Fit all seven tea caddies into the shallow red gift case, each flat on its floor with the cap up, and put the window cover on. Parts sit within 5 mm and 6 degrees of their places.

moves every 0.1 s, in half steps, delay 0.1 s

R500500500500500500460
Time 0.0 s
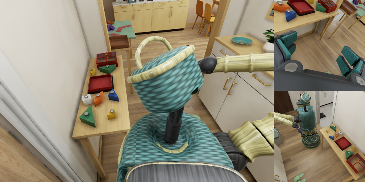C540 R554631446443556560569494572112e680565342

R487496498499502499460e490492510
R467488498493508496460e477480525
R443482499487514493460e455464549
R421478499483520491476e438454571
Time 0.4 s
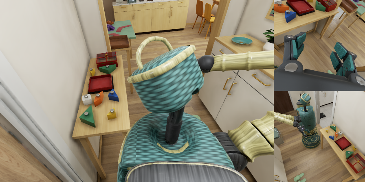C540 R547629446448560560573495568062e675561348

R408478497480524491500e422452589
R401484496477526491500e411458601
R405488497479524490500e401454588
R415496496480520491500e393448559
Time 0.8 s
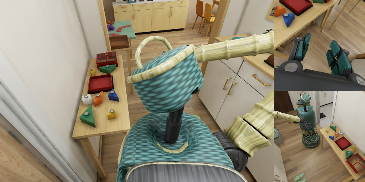C540 R525625445466574557585499552056e655550367

R432500496486516494500e408452534
R453502498490512496500
R475502500
hold
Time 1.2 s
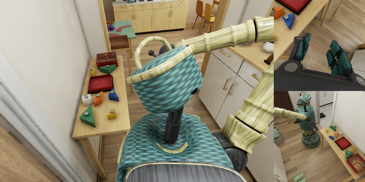C540 R516625445472579555589500546056e640542372

R499500499500500500500
R501500499
hold
B500500497
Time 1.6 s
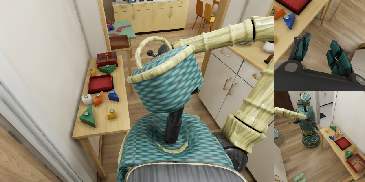C540 R516625444472579555589500546056e639542372

B500500491
B500500482
B500500472
R503498500 B500500462
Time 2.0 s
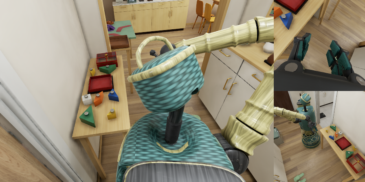C540 R523625445475579556591500541056e643542366

B500500454
B500500447
B500500440
B500500434
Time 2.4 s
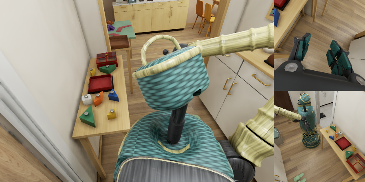C540 R545625443484579559596500527056e651543347

R501500499500502500500 B500500428
B500500424
B500500420
B500500418
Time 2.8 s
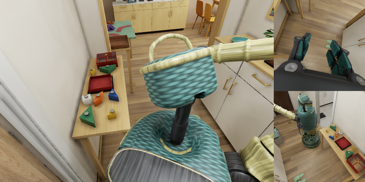C540 R575625435498579561600500504056e657542317

B500500418
B500500418
B500500419
B500500421
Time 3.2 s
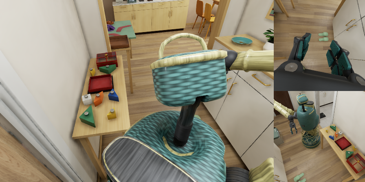C540 R608625416515579560597500476056e656542285

B500500424
B500500429
B500500435
B500500441
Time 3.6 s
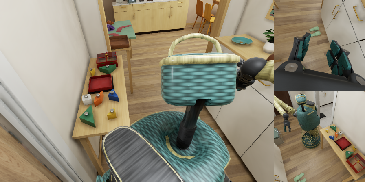C540 R629625396527579555590500457056e648542257

R499500501 B500500448
B500500456
B500500464
R497500503 B500500473
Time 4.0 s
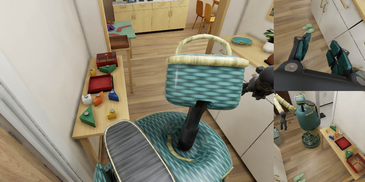C540 R639625382533579552584500446056e640542241

B500500482
R499500504500498500500
B502500501
B506500510
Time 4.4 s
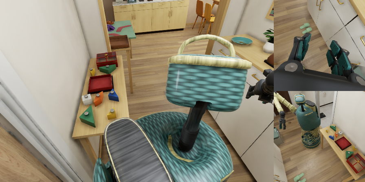C540 R641625380534579551584500445056e639543237

B512500519
B518500528
B523501536
R500500503 B528501543
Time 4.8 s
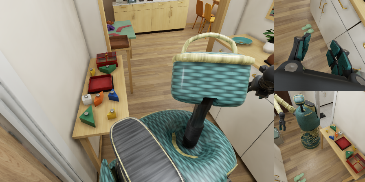C540 R641625393530579554588500452056e650543250

R499500504 B533501549
B537502556
R500502503 B541502563
B545503567
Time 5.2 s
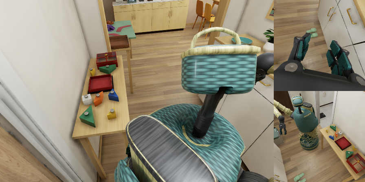C540 R639625419521579558594500467056e670542279

B549503573
B551504575
B553504579
R497500503 B554504580
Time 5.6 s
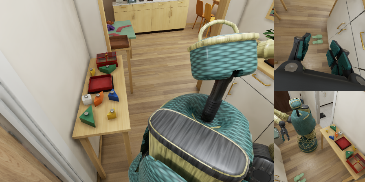C540 R626625458505579561600500492056e691542325

B555504582
B555504583
B556505583
B555505581
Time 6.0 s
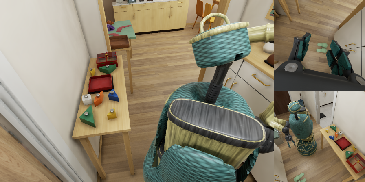C540 R608625489491579561599500514056e701542380

B553504578
B551504575
B548504572
B545503567
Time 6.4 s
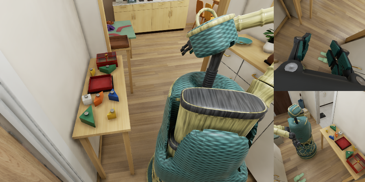C540 R582625515478579557593500537056e697542431

B542503561
B538503557
B534502550
B529502541
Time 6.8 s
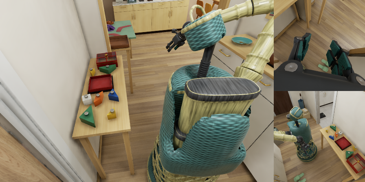C540 R557625532467579552585500553056e687542468

R503498497 B524502535
B519501527
B513501519
B507501512
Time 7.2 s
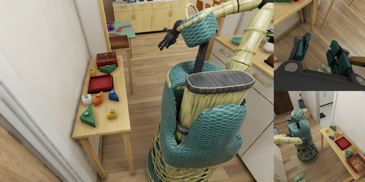C540 R547625538464579549581500559056e680542485

R503498497 B502501507
B500501509
B500501517
B500501526
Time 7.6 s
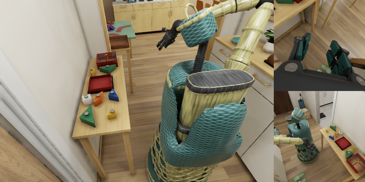C540 R544625537462579549579500561056e678543489

R494500500 B499501534
B499501541
B500501549
B500501556
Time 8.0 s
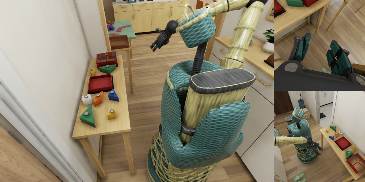C540 R525625531456579543570500572056e667542500

B499501561
B499501567
B500501573
R497502500 B500501576
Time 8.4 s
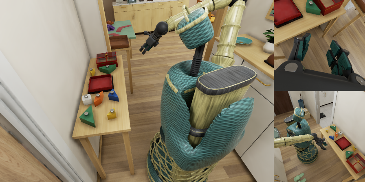C540 R499625518448579533553500585056e646542517

B499501579
B499501581
B499501583
R497500500 B499501583
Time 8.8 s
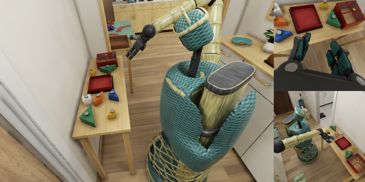C540 R477625499442579521534500594056e616542530

B499501583
B499501580
B499501578
B499501574
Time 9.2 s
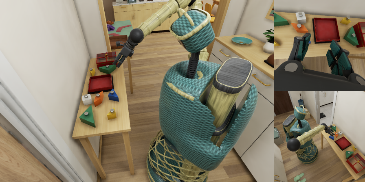C540 R456625472439579507511500599056e584542536

B499501570
B499502565
B499502559
R501500501 B499502552
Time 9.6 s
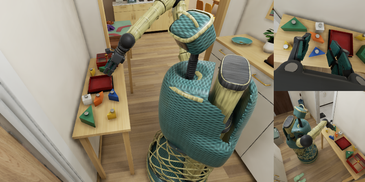C540 R445625448439579495491500600056e558542535

B499502545
B499502537
B499502528
B499502520
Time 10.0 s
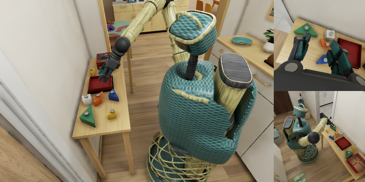C540 R440625432440579488480500598056e543542532

R501500501 B499502511
hold
hold
hold
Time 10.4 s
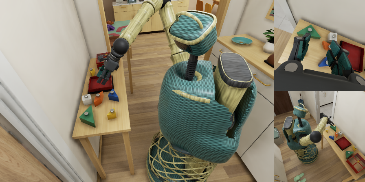C540 R440625430440579486478500597056e541542532

R500500500
hold
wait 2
B500500500
Re487514515
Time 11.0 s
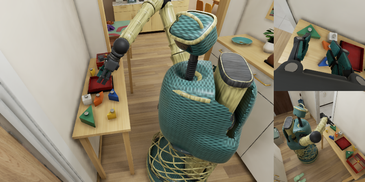C540 R440625430440579486478500597056e541543532

Re473532529
Re466540536
Re464542535
Re463542533
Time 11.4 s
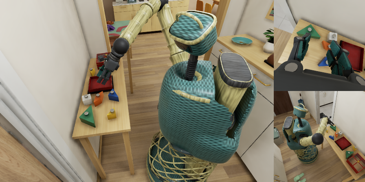C540 R440625430440579486478500597056e534550539

Re463544531
Re464544529
Re467544526
hold
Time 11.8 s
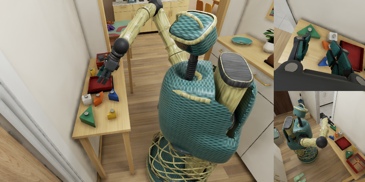C540 R440625430440579486478500597056e527559545

hold
Re494504503
hold
hold
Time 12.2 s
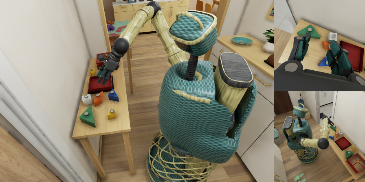C540 R440625430440579486478500597056e525561546

hold
R492506491500494500500
R479516484500486500500
R465528475500476500500
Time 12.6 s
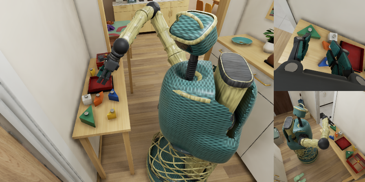C540 R439626429441579484475500597056e523562546

R458534468500470500500
R454542464500466500500
R451546461499466501500
R448550461499464501500
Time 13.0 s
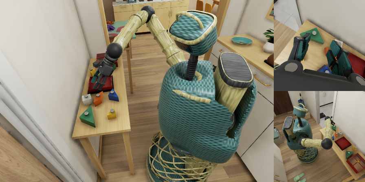C540 R428636421446579470451500587056e511571546

R450554460500464500500
R451558461500464500500
R452560463499464501500
R455556468499468501500
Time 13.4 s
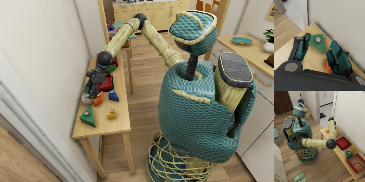C540 R419646414455579459432500573056e497584544

R462548473499474501500
R472536477499480501500
R482524484499486501500
R492512494
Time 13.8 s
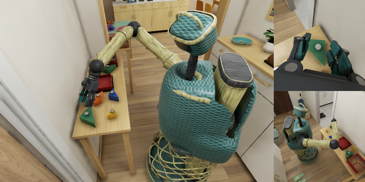C540 R412656408463579451420500560056e488593542

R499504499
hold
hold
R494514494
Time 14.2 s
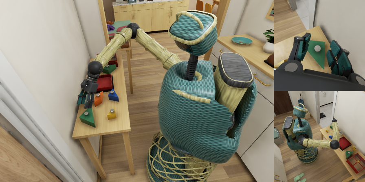C540 R411657408464579450419500559056e488594542

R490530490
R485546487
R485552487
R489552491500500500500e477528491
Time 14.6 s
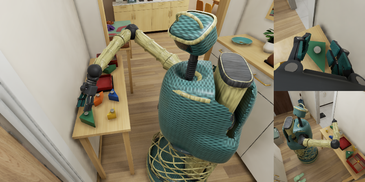C540 R408666406464579450419500559056e484597539

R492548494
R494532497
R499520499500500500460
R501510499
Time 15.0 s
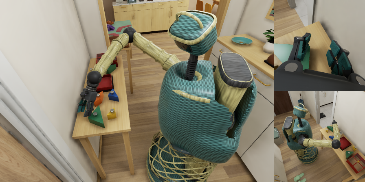C540 R407673405464579450419500558054e481601539

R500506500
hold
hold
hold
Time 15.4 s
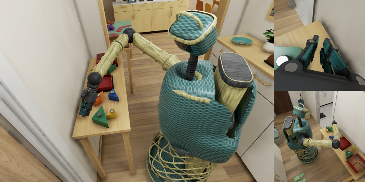C540 R407674405464579450419500559016e481601538

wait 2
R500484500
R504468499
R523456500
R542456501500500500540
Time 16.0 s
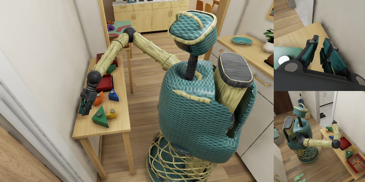C540 R408670405464579450419500559016e483598539

R565468501
R576482501
R571492501
R559496501
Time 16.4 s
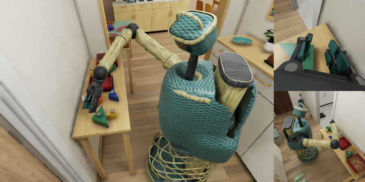C540 R423664405463579450419500559056e490592543

R545500501
R531500500
R516500499
hold
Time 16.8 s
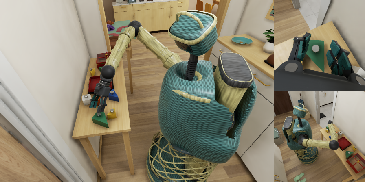C540 R430663406463579450419500559056e492590544

hold
hold
R494514491
R489528483
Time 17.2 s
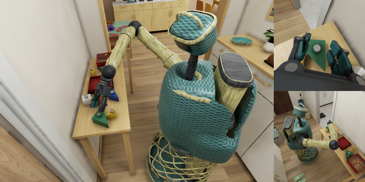C540 R430664405464579450419500559056e491591544

R489538483
R492540489
R496534496
R499524499500500500460e490518501
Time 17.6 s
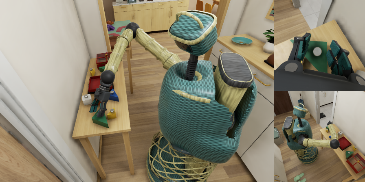C540 R428673402464579450419500559056e487593541

R500510500
R500504500
hold
hold
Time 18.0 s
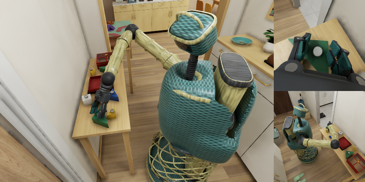C540 R428674402464579450419500559056e486595541

hold
hold
hold
hold
R500480500
